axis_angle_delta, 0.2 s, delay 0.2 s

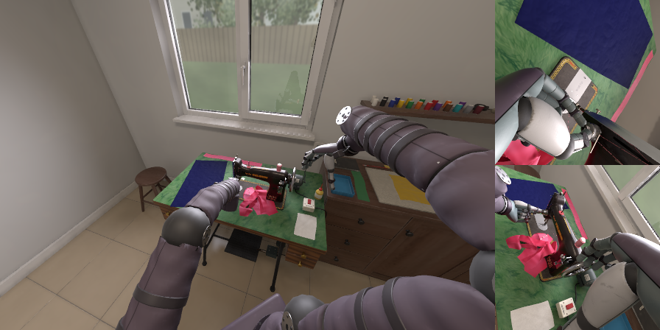R 356 -491 363, 0 0 -100, 100 0 0, 114, tips 15 -24 137, 21 109 141, 4 109 141, -13 110 136, -28 111 118. L 720 -300 126, 71 -70 0, -34 -34 88, 0, tips 15 -31 140, 15 -52 141, 7 -38 65, -10 -37 58, -23 -35 52. Camera 50 -42 757, 72 -37 -59, -45 -89 0

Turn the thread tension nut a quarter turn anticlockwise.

right position: 0.0 0.0 0.0; rotation: -0.88 -0.40 -0.27 0.1
left position: 0.0 -0.1 0.0; rotation: -0.71 0.70 -0.03 15.5; thumb: 0.0 -1.1 -0.3; index: 0.2 1.3 -0.5; middle: 0.0 0.0 0.0; ring: 0.0 0.0 0.0; little: 0.0 0.0 0.0
